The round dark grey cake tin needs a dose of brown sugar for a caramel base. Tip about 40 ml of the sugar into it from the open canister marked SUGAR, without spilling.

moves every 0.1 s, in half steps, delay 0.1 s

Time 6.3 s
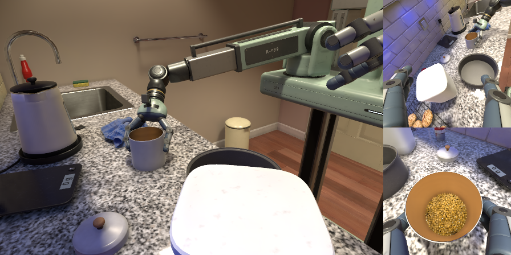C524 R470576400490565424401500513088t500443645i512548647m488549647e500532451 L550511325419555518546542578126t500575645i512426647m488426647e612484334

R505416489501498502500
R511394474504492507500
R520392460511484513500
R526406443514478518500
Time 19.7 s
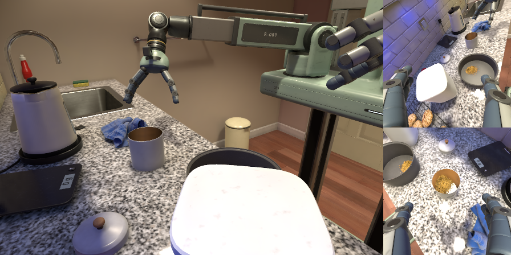C524 R473548422492582443401500513126t500425645i512574646m488574646e502500460 L550511325419555518546542578126t500575645i512426647m488426647e612484334

hold
hold
hold
hold
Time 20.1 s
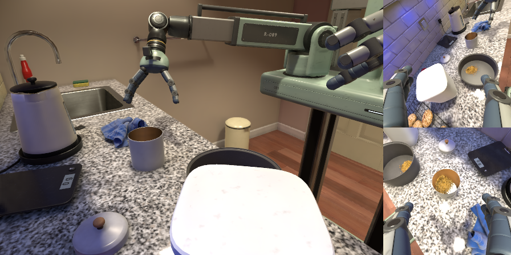C524 R473548422492582443401500513126t500425645i512574646m488574646e502500460 L550511325419555518546542578126t500575645i512426647m488426647e612484334

hold
hold
hold
hold
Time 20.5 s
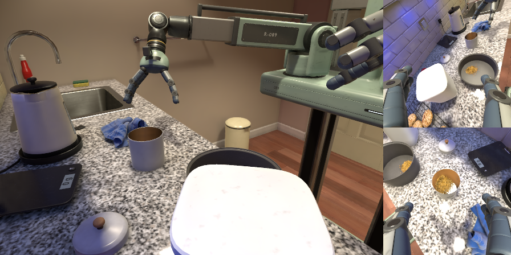C524 R473548422492582443401500513126t500425645i512574646m488574646e502500460 L550511325419555518546542578126t500575645i512426647m488426647e612484334

done
